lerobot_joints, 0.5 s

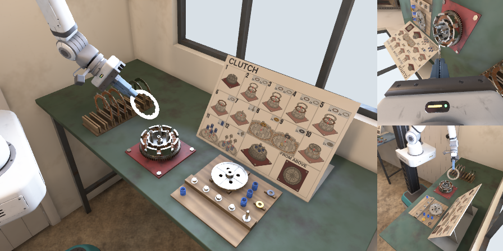R joints -34 33 131 -86 48 75, 494 97 180, 52 -54 -66, -39 54 -74, 1. Torso joints 591. Camera 188 -643 672, 45 64 -62, 82 -57 1
{"j1.pos": -34.3, "j2.pos": 33.2, "j3.pos": 131.5, "j4.pos": -85.9, "j5.pos": 47.7, "j6.pos": 75.2, "grip.pos": 1, "t1.pos": 590.5}

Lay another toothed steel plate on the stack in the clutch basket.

{"j1.pos": -30.5, "j2.pos": 58.8, "j3.pos": 140.4, "j4.pos": -118.0, "j5.pos": 85.6, "j6.pos": 107.7, "grip.pos": 0, "t1.pos": 590.7}
